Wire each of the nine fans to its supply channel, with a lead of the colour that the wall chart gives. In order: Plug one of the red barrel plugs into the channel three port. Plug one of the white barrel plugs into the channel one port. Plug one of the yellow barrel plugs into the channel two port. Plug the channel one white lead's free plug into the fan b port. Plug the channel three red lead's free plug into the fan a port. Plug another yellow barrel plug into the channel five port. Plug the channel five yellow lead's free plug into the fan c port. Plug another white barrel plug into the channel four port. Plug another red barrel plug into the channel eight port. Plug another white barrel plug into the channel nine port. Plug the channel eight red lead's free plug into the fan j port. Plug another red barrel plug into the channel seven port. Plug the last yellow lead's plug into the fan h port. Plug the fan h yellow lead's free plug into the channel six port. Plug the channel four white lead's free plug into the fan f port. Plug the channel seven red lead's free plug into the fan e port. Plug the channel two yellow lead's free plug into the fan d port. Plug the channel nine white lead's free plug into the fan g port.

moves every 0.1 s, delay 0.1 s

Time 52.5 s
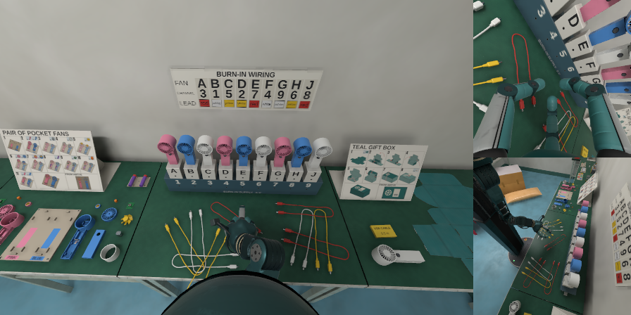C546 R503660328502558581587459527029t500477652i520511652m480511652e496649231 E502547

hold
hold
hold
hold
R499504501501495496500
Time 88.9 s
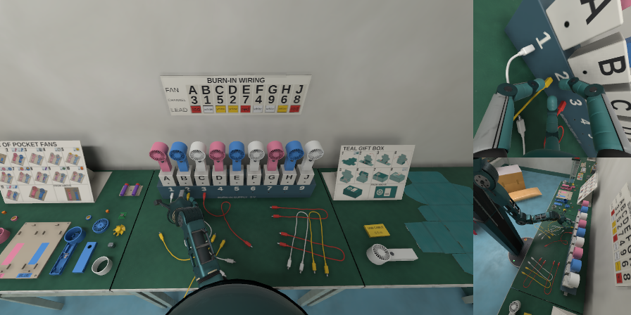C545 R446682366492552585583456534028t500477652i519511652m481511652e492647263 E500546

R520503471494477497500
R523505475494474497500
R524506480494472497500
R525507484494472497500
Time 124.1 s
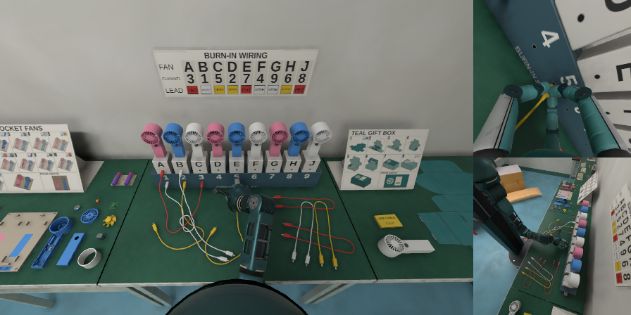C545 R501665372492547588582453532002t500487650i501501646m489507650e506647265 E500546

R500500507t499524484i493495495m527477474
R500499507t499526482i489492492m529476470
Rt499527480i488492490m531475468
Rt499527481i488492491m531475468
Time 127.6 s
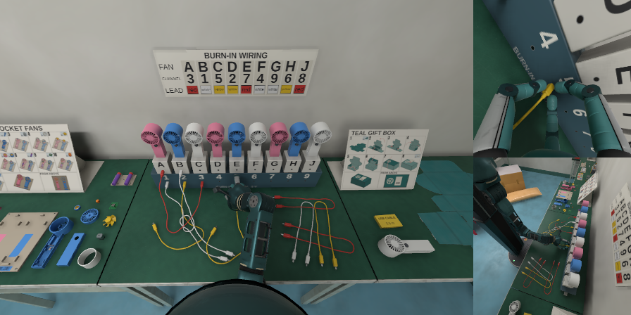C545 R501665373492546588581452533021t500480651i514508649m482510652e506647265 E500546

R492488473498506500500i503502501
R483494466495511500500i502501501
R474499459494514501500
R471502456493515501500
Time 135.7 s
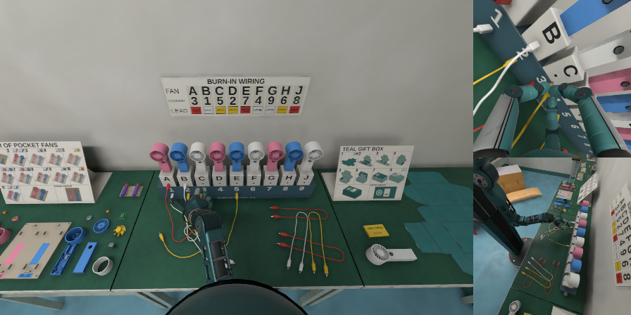C545 R464668366498539592586453522002t500487650i502501646m489506651e498649254 E500546

R500500512501500500500t498521486i497497498m522478479
R500500509t498522486i497497498m522478479
R500501505t498522486i497497498m522478479
R500502503t498522486i496496498m523477478
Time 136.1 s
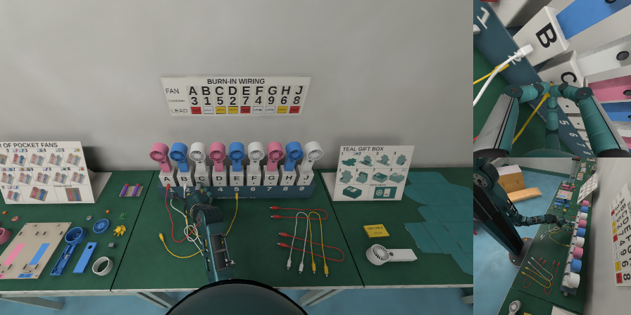C545 R464668371498537593586453521002t500487650i502501646m489506650e497649258 E500546

R500503504t498525483i492494495m526476474
R500504504t498528480i489492492m529475470
R500503505t498529479i488491490m530474468
R500500506t498527480i490493492m529474470
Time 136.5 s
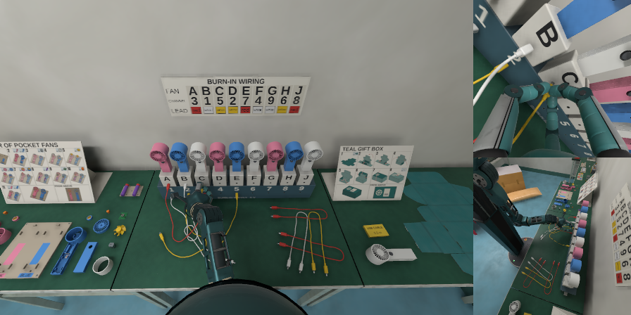C545 R464669372498537593586453521001t500488650i502501646m489506650e497649259 E500546

R500499507t498528480i488492491m529474470
Rt498527481i488492491m529474470
Rt498526482i488492491m529474470
Rt498526482i489492491m529474470
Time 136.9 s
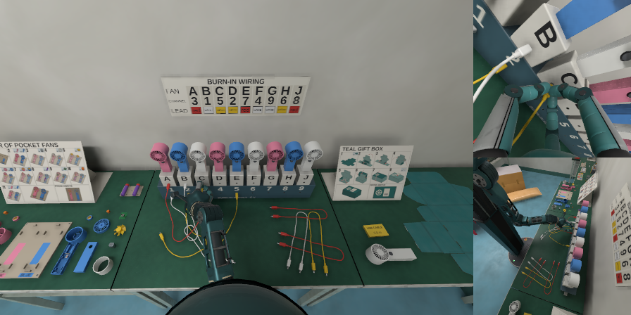C545 R464669373498537593586453521001t500488650i502501646m489506650e496648261 E500546

Rt498527481i489492491m529474470
R499501507t498527481i489492491m529474470
R499501510t498527482i489492492m529474471
R499500512t498526482i489492492m529474470
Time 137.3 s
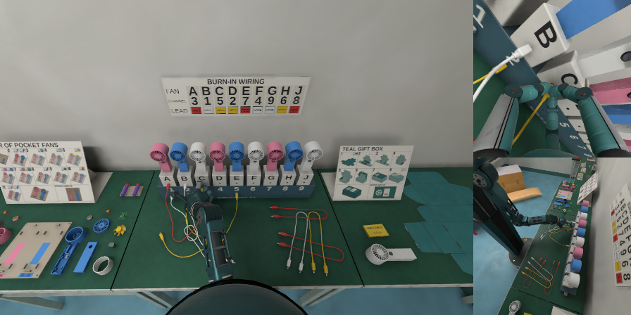C545 R463669374498537593586453521001t500488650i502501646m489506650e496648261 E500546

R499501514t498526482i490492492m528474470
R499501512t498527481i490492492m528474470
R500502510t500525484i479488480m532482473
R500502507
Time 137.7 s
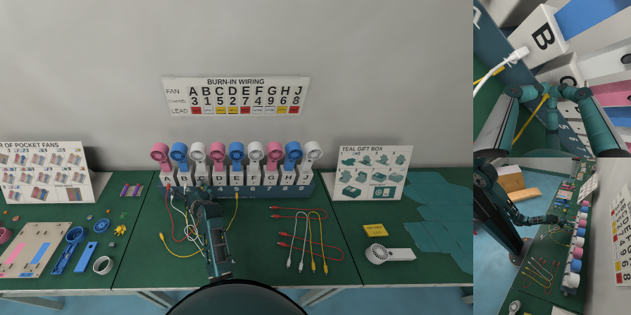C545 R463669375498537593586453521001t500488650i501501645m489506650e496648263 E500546

R500502503
R500502500
R500502498
R500502497
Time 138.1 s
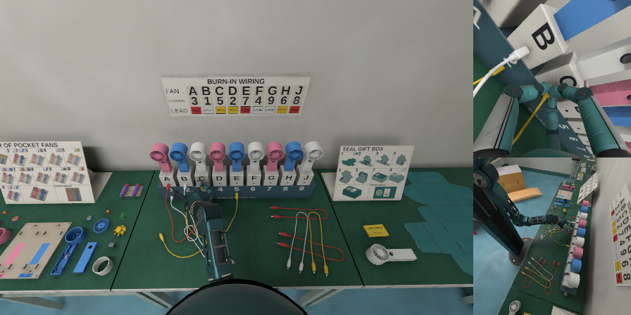C545 R463669374498537593586453521001t500488650i501500645m489506650e496648261 E500546

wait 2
R500501499t500523485i481489483m529483476
R500501500t500511494i491495493m515492491
Rt500499500i501500500m500500501
Rm499500500
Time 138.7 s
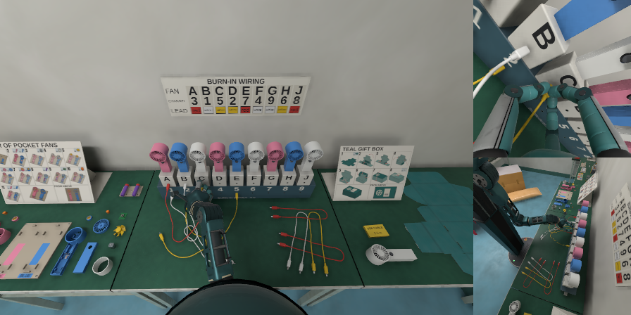C545 R463669374498537593586453521001t500487650i501500645m489506650e496648260 E500546

Rt500499499i502501500m499501499
Rt500499499i502501500m499501499
Rt500497500i504502501m497502500
Rt500493501i513507504m495503501
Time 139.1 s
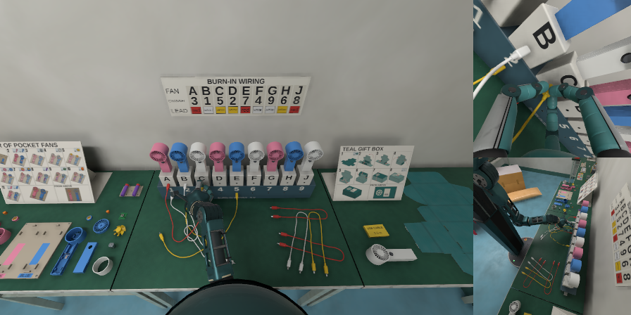C545 R463669373498537593586453521006t500484650i502501645m487508650e496648260 E500546

Rt500493502i514508506m494503502
Rt500496502i511507505
R500498498t500499501i507504503m498501501
R500496494
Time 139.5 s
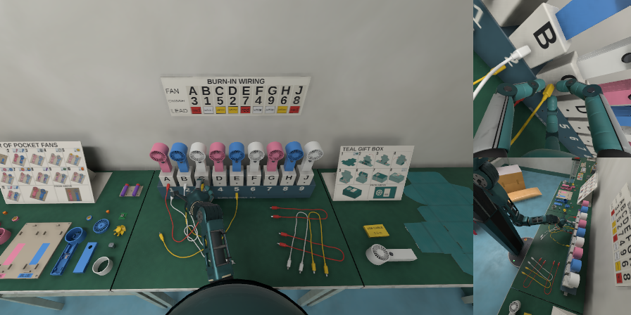C545 R463669373498537593586453521025t500477652i516509651m481511652e496648260 E500546

R501490488
R501485483
R503489478497507501500
R506497475494514502500
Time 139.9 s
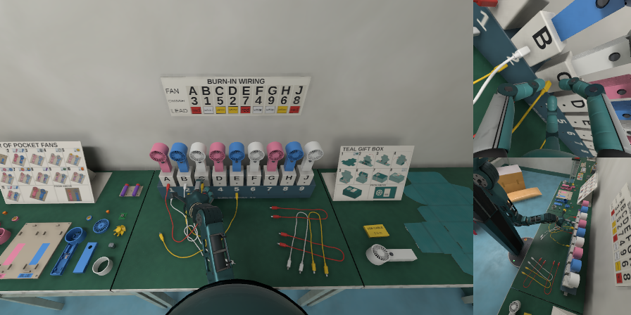C545 R464665369498537593585453521028t500477652i519511652m481511652e497649256 E500546

R508501472493519503500
R509503470492522504500
R510504468492525504500
R512505466492526504500
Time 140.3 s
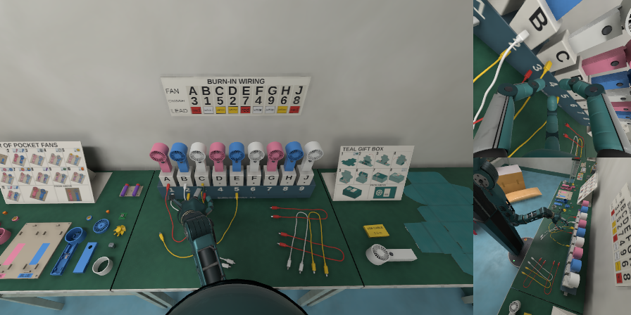C545 R468665357519547586590457503028t500477652i519511652m481511652e498650250 E500546

R512505465493527504500
R512506463493528504500
R511507462494530504500
R512508461495531504500
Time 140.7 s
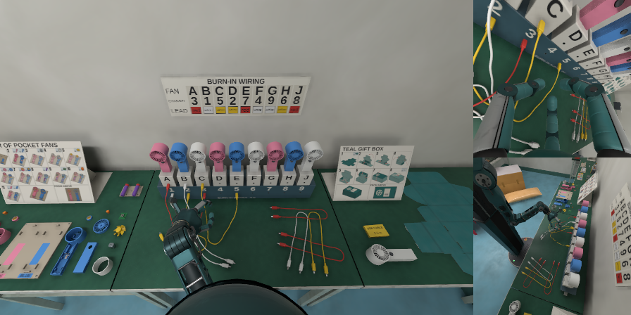C545 R473667341547557568588461472028t500477652i519511652m481511652e498650247 E500546

R511508460496531504500
R510508460496530504500
R510508461496530503500
R509508462496529503500
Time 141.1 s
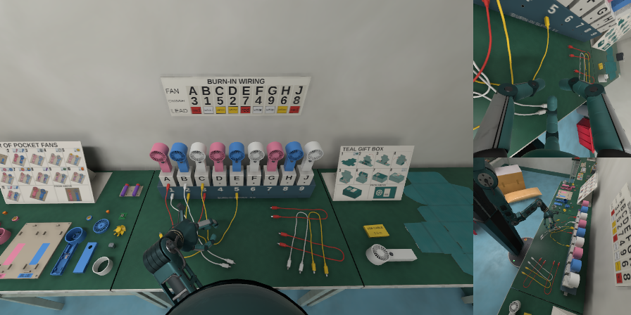C545 R479671323567564539570464439028t500477652i519511652m481511652e497650247 E500546

R507507468497525502500
R505505476498519501500
R503503486499511501500
hold
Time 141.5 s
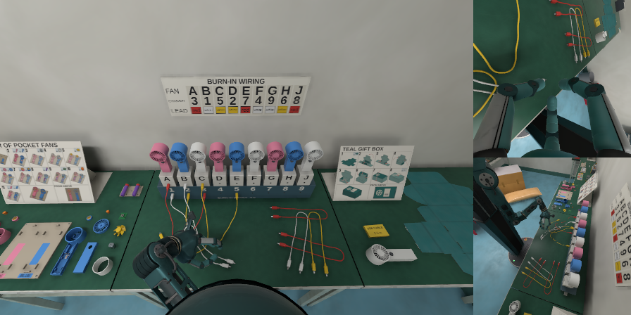C545 R482674309574567511545463419028t500477652i519511652m481511652e495650248 E500546

hold
hold
R500502500
R500508500e500508500
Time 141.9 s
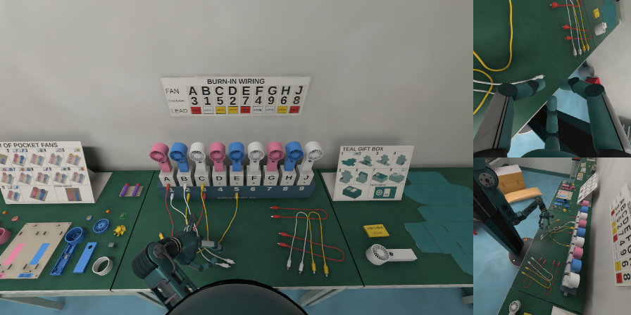C545 R482674307573567508543463417028t500477652i519511652m481511652e495650248 E500546

R500516500e500517500
R500523500e500522500
R500525500e500522500
R500525500e501522500
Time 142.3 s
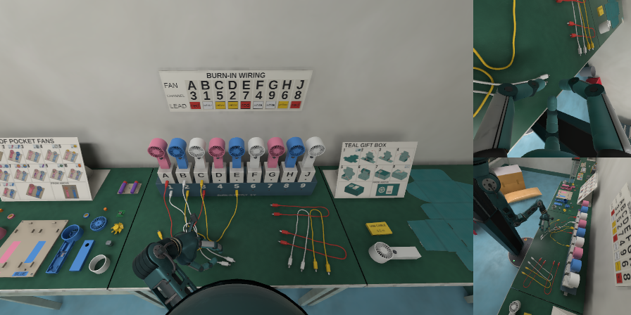C545 R482675307573567508543463417028t500477652i519511652m481511652e495649248 E500546

R500520500e500522500
R500512500e498518501
hold
hold
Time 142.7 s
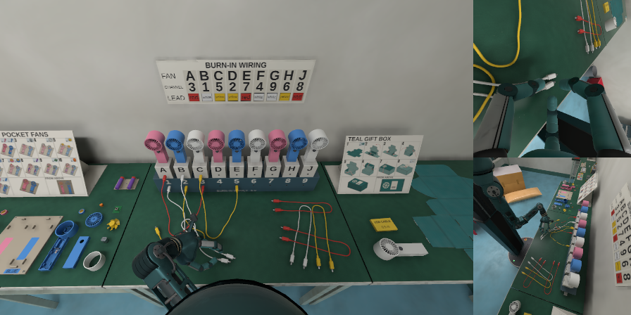C545 R482674307573567508543463418028t500477652i519511652m481511652e495649248 E500546

hold
hold
hold
R514504500
R527508500500501499500
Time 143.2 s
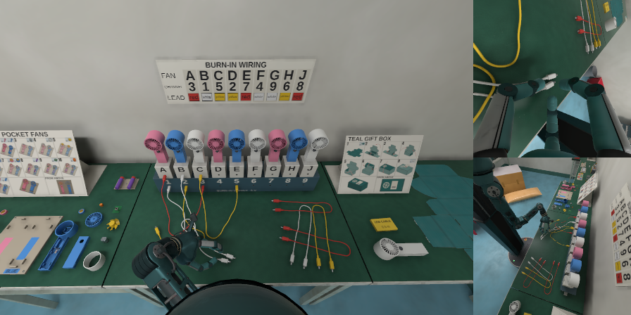C545 R482674307573567508543463417028t500477652i519511652m481511652e495650248 E500546

R535513499
R534516499500501500500
R525517499
R513515499
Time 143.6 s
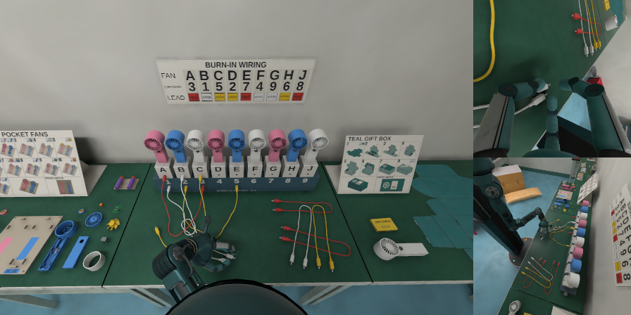C545 R495679307574567507541463417028t500477652i519511652m481511652e502650241 E500546

R505511500
R500507500
R496505500t500498501
R491504502
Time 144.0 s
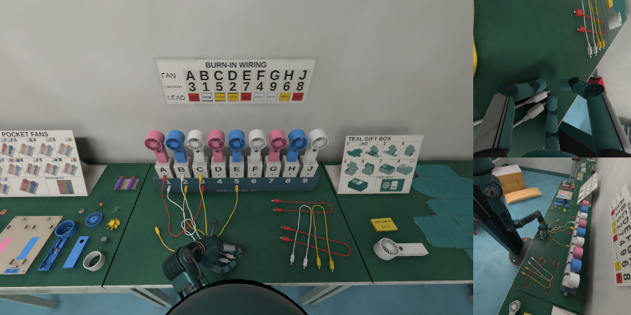C545 R499683308574567507541463417026t500479651i519511652m481511652e505650239 E500546

R488504503t500496502m498501501
R487504503500500500500t500498502i499499500m500500501
R490504502t500501502i497498501m502499502
Rt500501502
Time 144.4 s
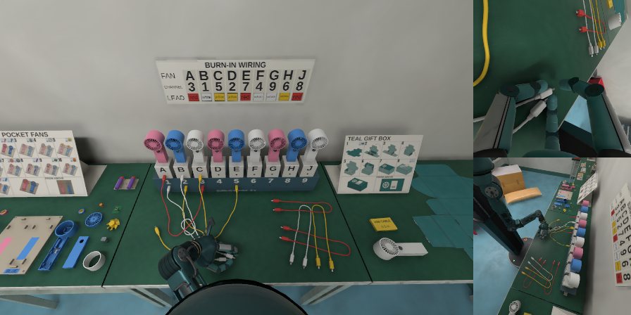C545 R495683308575566507541463417022t500483651i519511652m484509651e502650241 E500546

Rt500498501i496498500m499501501
Rt500503498i493496496m506497497
Rt500514493i481489488m519489488
Rt500522487i472484479m529484479
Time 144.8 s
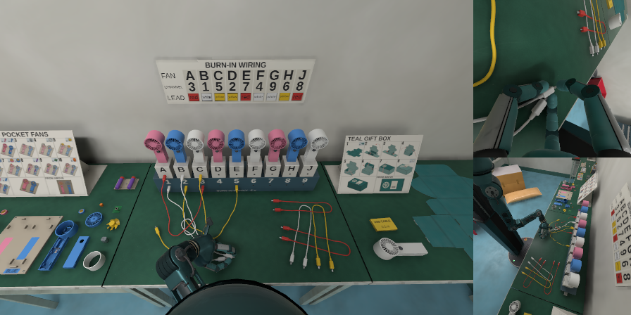C545 R494683309574566507541463417015t500485651i514508652m486508652e502650242 E500546

Rt500523485i476486480m529483476
R500500499t500524485i483490487m530483475
R500496500t500525483i483490486m531482473
R500490500i484491488
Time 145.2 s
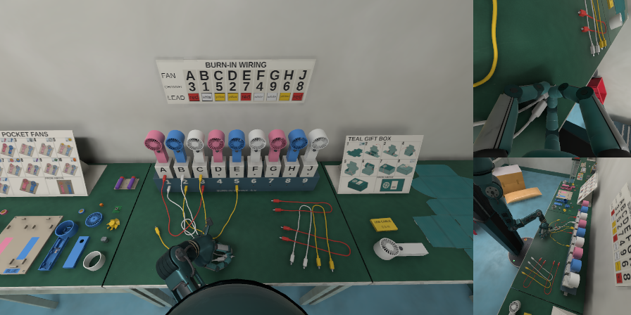C545 R494684309574567507541463417002t500487650i501501643m489507650e502650242 E500546

R500481500t500523485i487493490m529483475
R500478500t500517490i494496496m523486483
R500485500m522486483
Rm522486483
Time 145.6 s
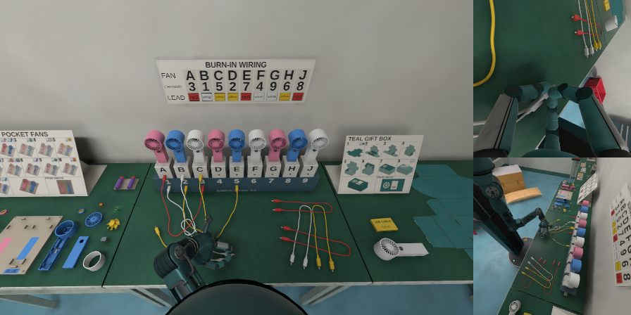C545 R494677308574567507541463417001t500487650i501500643m489507651e501650242 E500546

Rm522485483
Ri494496497m522485483
R500499501500499500500i495496497m522485483
R499496506500494500500m522485483
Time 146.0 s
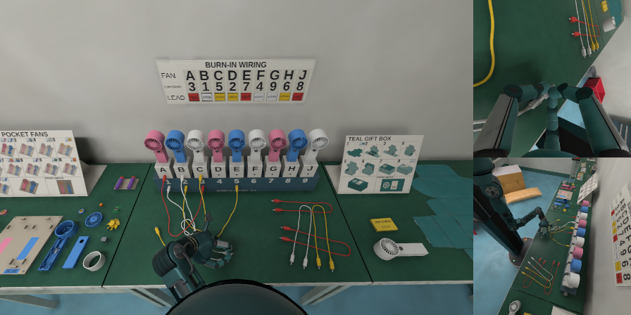C545 R494676308574567507541463417002t500487650i501500644m488507651e501650243 E500546

R499493513499488500500m522485483
R498491521499481500500m522484483
R498490527499476500500m522484483
R497491530500473499500t499519489i493496496m523483481
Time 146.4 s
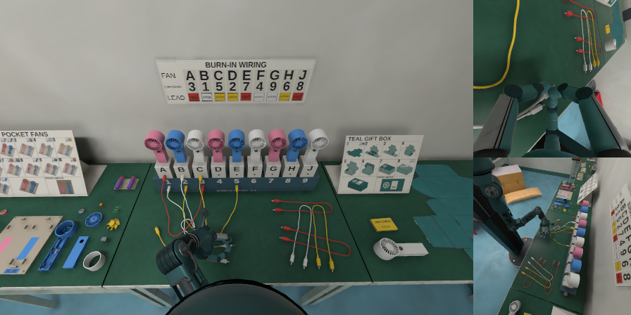C545 R493672316571567522558462428002t500487650i501500644m488507651e501650242 E500546

R497492531501472499500t499518490i495496497m522484483
R496493531501471499500t499518490i495497497m521483483
R496493531501471499500t499521487i492495494m525482479
R496494530502471498500t499518489i495496497m521483482
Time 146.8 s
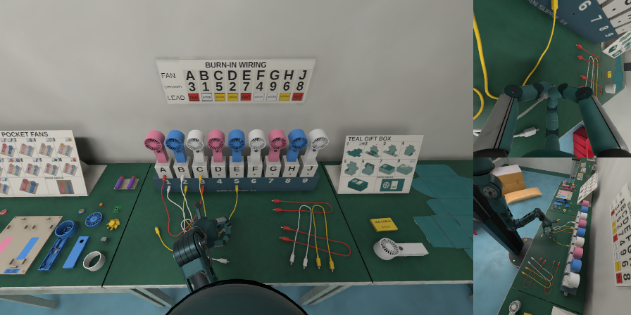C545 R491669330557566549581461457002t500487650i501500644m489507651e502650241 E500546

R495495530503472498500t499520488i492495495m524481479
R495496529504472498500t499519488i494496496m523482480
R495497529504473499500t499519488i494496496m523482480
R494500530504473499500t499518489i496497497m521482482
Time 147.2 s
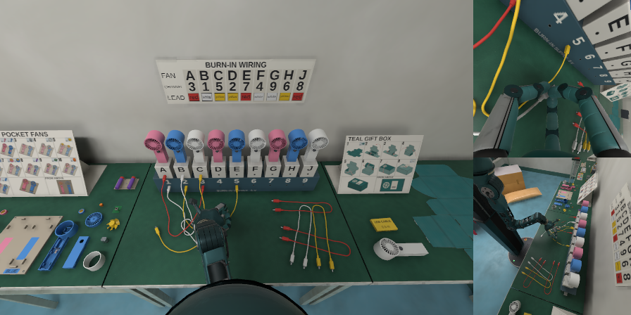C545 R489667343534562571591460491001t500487650i501500644m489507651e501650241 E500546

R493504532505473498500t499519488i495496496m523481480
R492508534506473498500t499519488i495496496m523481480
R492511533505475499500t499518489i497497498m521482482
R493510528504480499500t499520488i495496497m523481480
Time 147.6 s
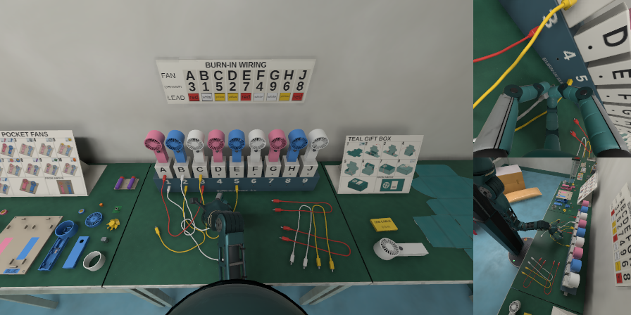C545 R485669357505556583587457524002t500487650i501501643m489507651e500650249 E500546

R494507521504485500500t499519489i496497498m522481481
R497504510502491500500t499518489i497497499m521482482
R499501503t499518489i497497499m521481482
R500500500t499519489i497497499m521481481
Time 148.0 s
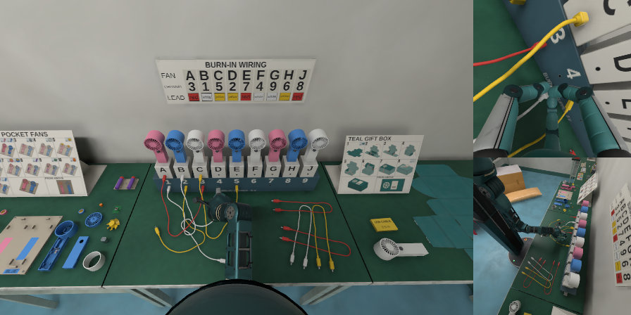C545 R483672364489553584581456538002t500487650i501501644m489507651e501649258 E500546

Rt499519489i498497499m521481481
R500500501t499519489i498497499m521481481
R499501508t499519488i498498499m521481481
R499501515499499499500t499519488i498497499m521481481
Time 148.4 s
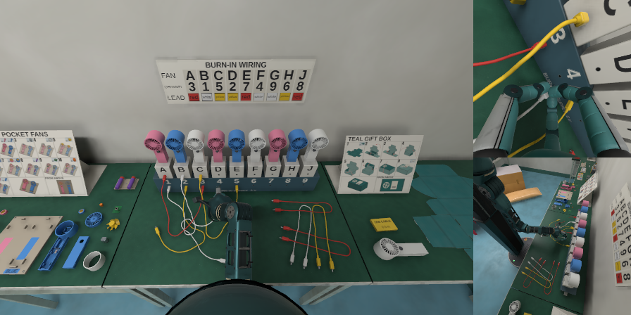C545 R482672365489553584581456538002t500487650i501501644m489507651e501649258 E500546

R499501517t499519488i498497499m521481481
R500500514t499519488i498497499m521481481
R500500510t499519488i498498499m521480481
R500500507t499519488i498498499m521480481
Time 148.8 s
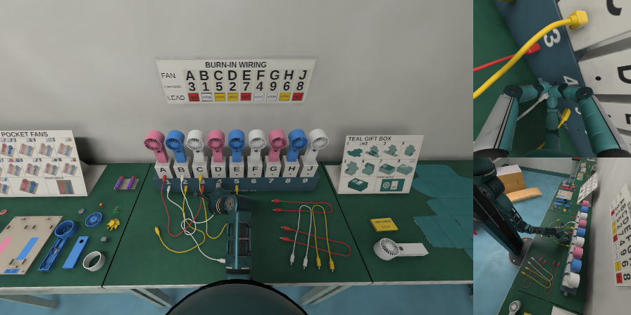C545 R482672371489553584581456539002t500487650i501501644m489507651e501647264 E500546

R500502505t499519488i499498499m521480480
R500502504t499519488i499498499m521480480
R499501505t499519489i498497499m521480481
R499500506t499522486i495496497m524479477
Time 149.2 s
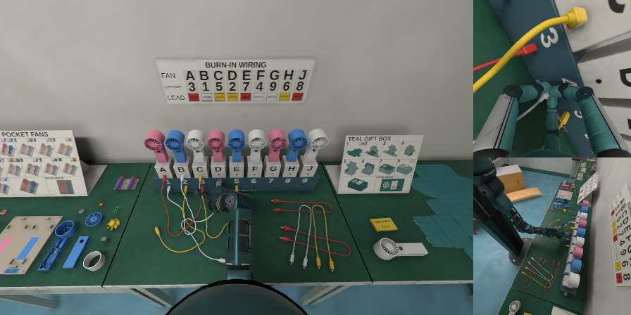C545 R482673373489553584581456539002t500487650i502501644m489507650e501647267 E500546

R499499506t499524484i492494495m527477474
Rt499527481i489492491m530476469
Rt499527481i489492491m530476469
Rt499527482i489492492m530476470
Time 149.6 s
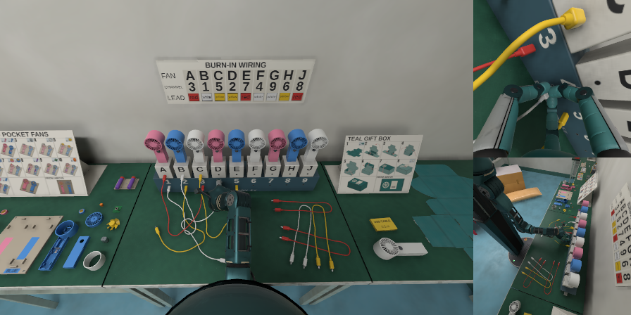C545 R482673374489554584581456539001t500488650i501501644m489507650e501646269 E500546

Rt499526481i490493492m530476469
R499501507t499527481i490493492m530476469
R499501510t499527481i490493492m530476469
R499500512t499526482i490493493m530476470
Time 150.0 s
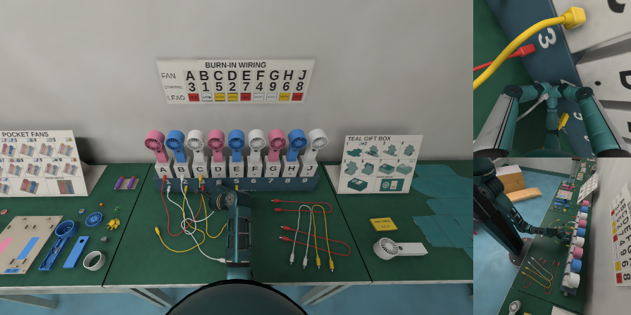C545 R482673375489554584581456539001t500488649i501501644m489507650e501646269 E500546

R499501513t499526482i490493493m529476471
Rt499526482i491493493m530475469
Rt500524484i483490484m531482473
R499501505
R500501501
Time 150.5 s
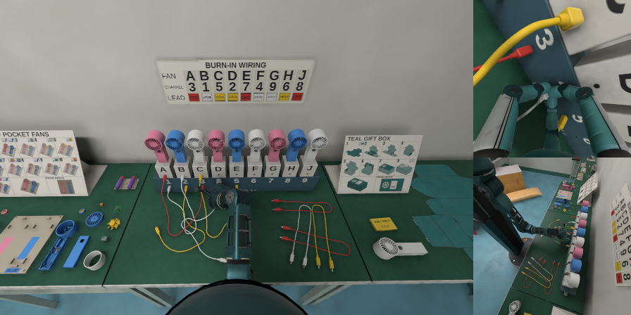C545 R482673377489554583581456539001t500488649i501500644m489507650e501646271 E500546

R500501498
R500501496
hold
hold
